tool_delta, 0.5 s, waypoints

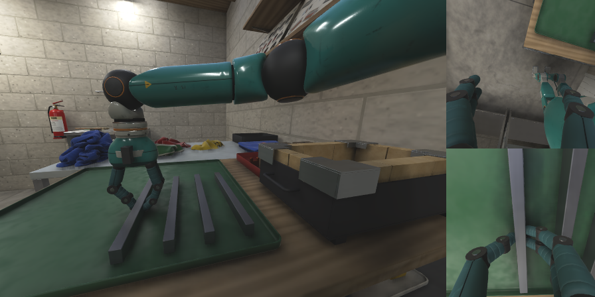R -184 183 300, 0 100 0, 97 0 25, 10, tips 0 -14 145, 12 13 146, -12 13 147. L -414 -95 -74, 0 100 0, 90 0 44, 126, tips 0 75 145, 12 -74 147, -12 -74 147. Base. Head -26 12. Camera 209, 0 20 98, 100 0 0

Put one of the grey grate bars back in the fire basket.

R498517385504501520490t500532480i500473486m500473485 L500500500 B500500500 E500500
